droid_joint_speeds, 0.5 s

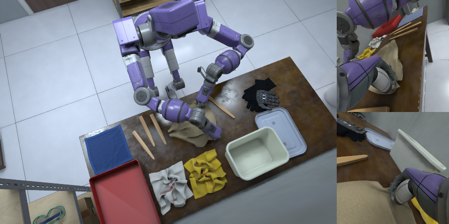R joints 109 6 -68 62 61 -60 6, 665 98 14, 2 3 -100, 71 71 4, 0, tips 16 43 121, 23 57 124, 6 56 123, -10 43 56. L joints 89 57 -58 131 60 -67 24, 459 101 13, 2 -2 -100, -71 70 -3, 0, tips 16 -42 122, 23 -55 123, 6 -56 123, -10 -43 56. Torso joints 265. Base. Camera 883 -234 1200, -33 11 -94, 33 94 0

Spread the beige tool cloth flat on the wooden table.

[0.06, 0.00, 0.03, 0.01, 0.04, -0.09, -0.01, 1.00, 0.000, 0.002, -0.001, 0.000, 0.000, 0.000, 0.000, 0.000, 0.000, 0.000, 0.000, 0.000, 0.10, -0.05, 0.03, 0.01, 0.08, -0.13, 0.02, 1.00, 0.002, -0.003, 0.000, -0.001, 0.002, -0.001, 0.000, 0.004, 0.001, 0.000, 0.000, 0.000, 0.000, 0.000, 0.000, 0.000]
